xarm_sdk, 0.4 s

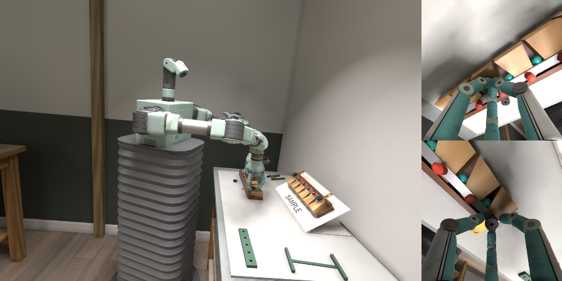R 480 135 72, 0 0 -100, 64 -76 0, 33, tips 0 -24 146, 21 12 146, -21 12 147. L 443 313 61, 1 0 -100, 24 -97 1, 0, tips 0 6 146, 4 -3 146, -6 -2 146. Base. Camera 613 -1028 547, -31 93 -21, 94 34 9
right.set_servo_cartesian([479.6, 134.6, 72.3, 179.9, 0.0, 40.1])
right.set_gripper_position(195)
right.move_thumb(0.0, -24.0, 146.5)
right.move_index(21.0, 12.5, 146.3)
right.move_middle(-21.4, 12.0, 146.8)
left.set_servo_cartesian([442.9, 313.2, 60.7, 179.7, -0.6, 14.0])
left.set_gripper_position(0)
left.move_thumb(0.0, 5.9, 145.6)
left.move_index(3.6, -3.1, 145.9)
left.move_middle(-6.0, -2.2, 145.8)
base.move(0.0, 0.0, 0.0)

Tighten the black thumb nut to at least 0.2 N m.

right.set_servo_cartesian([480.8, 135.0, 71.3, 180.0, 0.1, 104.0])
right.set_gripper_position(192)
right.move_thumb(0.0, -24.1, 145.7)
right.move_index(21.0, 12.6, 146.2)
right.move_middle(-20.7, 11.9, 146.0)
left.set_servo_cartesian([441.0, 313.9, 51.2, 179.8, -0.1, 14.0])
left.set_gripper_position(257)
left.move_thumb(0.0, -21.1, 125.7)
left.move_index(-30.1, 17.0, 112.9)
left.move_middle(28.2, 16.3, 113.8)
